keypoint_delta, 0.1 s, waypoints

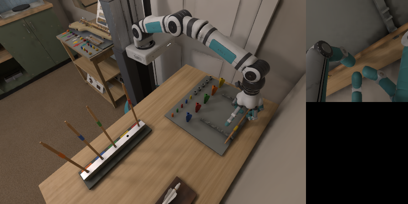R 380 669 443, 12 99 -12, 70 -17 -69, 19, tips 0 -18 133, 111 -36 131, 10 14 132, -11 14 133, -111 -36 131. Base. Camera 718, -9 76 64, 99 11 0

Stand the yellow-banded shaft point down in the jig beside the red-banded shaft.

R500512499499500501499500501t500501500i502499498m499500500r500499500l498499498 B500500500
